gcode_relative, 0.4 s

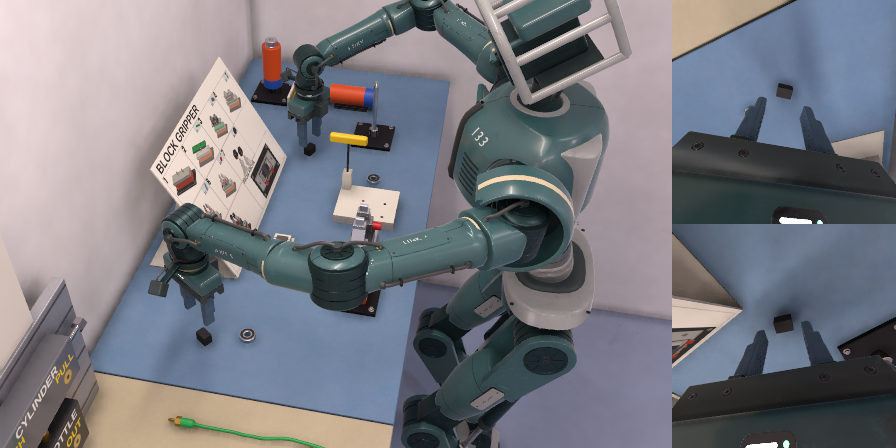R 511 -326 50, 0 0 -100, -40 -92 0, 45. L 581 299 90, -1 0 -100, 83 -56 -1, 46. Base. Camera 174 1174 1161, 13 -73 -67, -98 -19 2

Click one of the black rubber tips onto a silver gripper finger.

T1 G91 G1 X-0.4 Y0.6 Z-28.9 A-0.2 B-0.4 C0.0 S34.1
